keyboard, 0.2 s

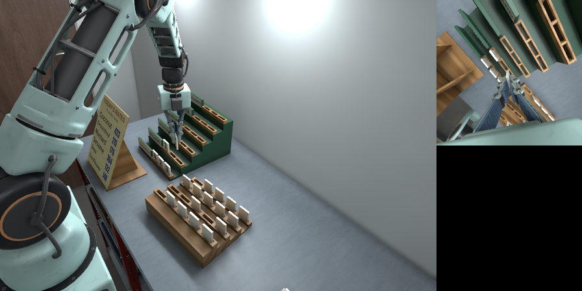R -124 514 756, -1 100 0, 95 1 31, 5. Base. Camera 1511, 3 58 81, 100 -5 0

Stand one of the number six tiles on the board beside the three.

> a15 r3 w15 q15 x5
